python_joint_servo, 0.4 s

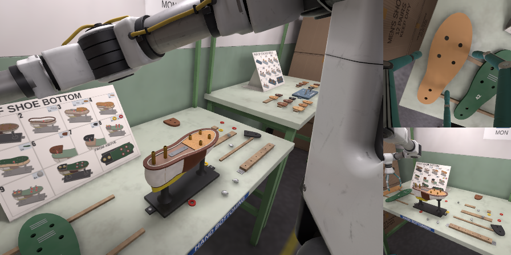R joints 68 17 -87 62 -107 78 -5, 584 -9 45, -1 0 -100, -62 -78 1, 133, tips 0 -73 200, 63 36 200, -63 36 199. Torso joints 456. Base. Camera 155 120 482, 10 -89 -45, -99 -14 5
arm.servo_j([1.190, 0.291, -1.518, 1.084, -1.874, 1.354, -0.081])
arm.gripper.move(0.133)
arm.move_thumb(0.000, -0.073, 0.200)
arm.move_index(0.063, 0.036, 0.200)
arm.move_middle(-0.063, 0.036, 0.199)
torso.move(0.456)
base.move(0.000, 0.000, 0.000)

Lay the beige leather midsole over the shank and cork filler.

arm.servo_j([1.183, 0.292, -1.519, 1.070, -1.878, 1.338, -0.103])
arm.gripper.move(0.134)
arm.move_thumb(0.000, -0.074, 0.199)
arm.move_index(0.064, 0.037, 0.200)
arm.move_middle(-0.064, 0.037, 0.199)
